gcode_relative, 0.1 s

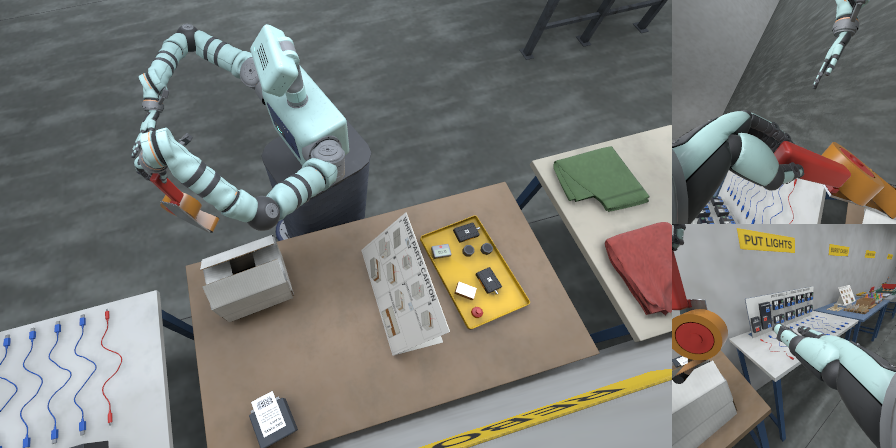R 461 -147 440, -9 75 -66, 98 16 6, 41, tips 58 74 73, 29 123 78, 5 132 82. L 501 106 610, 5 4 -100, -59 80 1, 16, tips 14 -25 104, 21 -53 105, 5 -53 105. Base. Camera 398 836 1480, -22 -37 -90, -84 55 -2

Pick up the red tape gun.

T1 G91 G1 X2.8 Y9.9 Z4.2 A3.8 B0.1 C-1.3 S41.3
T2 G91 G1 X-7.0 Y-20.9 Z-11.4 A-0.4 B0.5 C-2.0 S0.3
T2 M100 (middle) -0.6 -0.7 1.0
